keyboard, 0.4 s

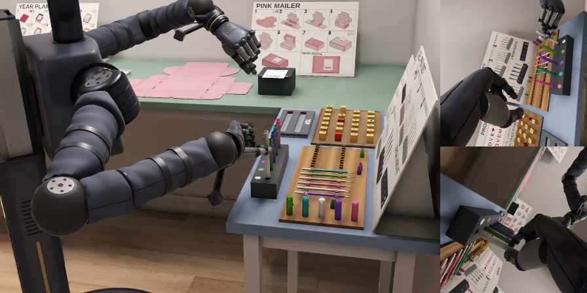R 78 497 1136, 83 27 49, -52 9 85, 0, tips 17 36 124, 17 56 125, 7 45 63, -10 43 56, -22 42 51. L 62 388 1411, 48 87 -1, -41 23 88, 9, tips 15 -30 124, 15 -63 125, 6 -44 74, -10 -40 66, -21 -39 60. Base. Camera 615, -2 39 92, 100 5 0

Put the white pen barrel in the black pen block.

R> f8
